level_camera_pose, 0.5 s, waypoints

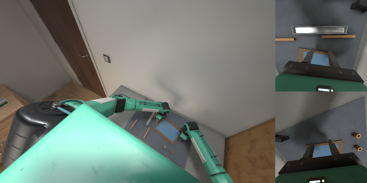R 364 876 237, 3 100 -3, -68 0 -73, 50. L 198 874 399, -4 100 3, 68 0 73, 50. Base. Head 32 50. Camera 935, 0 77 64, 100 0 0
R591719309503600497432500427050 L550719350496600503568500573050 B500500500 E500500

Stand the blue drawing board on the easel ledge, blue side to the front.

R591728310503600498431500427050 L549728349497600503569500572050
